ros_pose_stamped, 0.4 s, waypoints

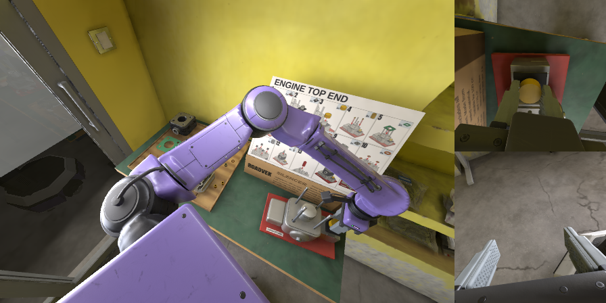R -101 -287 486, -82 0 -57, 0 100 0, 94. L 478 -56 926, 0 0 -100, -96 -29 0, 32. Base. Head 48 50. Camera 102 57 1488, 43 47 -77, 74 -68 0
right_pose: {position: {x: -0.1005, y: -0.2870, z: 0.4863}, orientation: {x: 0.001, y: -0.886, z: -0.001, w: 0.463}}
right_gripper: {position: 0.0940}
left_pose: {position: {x: 0.4778, y: -0.0564, z: 0.9258}, orientation: {x: 0.803, y: -0.595, z: -0.001, w: 0.001}}
left_gripper: {position: 0.0316}
base: {forward: 0.0000, left: 0.0000, turn_left: 0.000}
head: {pan: 0.829, tilt: 0.872}

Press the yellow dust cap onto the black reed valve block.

right_pose: {position: {x: -0.1008, y: -0.2869, z: 0.4862}, orientation: {x: 0.001, y: -0.886, z: -0.001, w: 0.464}}
left_pose: {position: {x: 0.4779, y: -0.0566, z: 0.9153}, orientation: {x: 0.803, y: -0.596, z: 0.000, w: 0.001}}
left_gripper: {position: 0.0216}
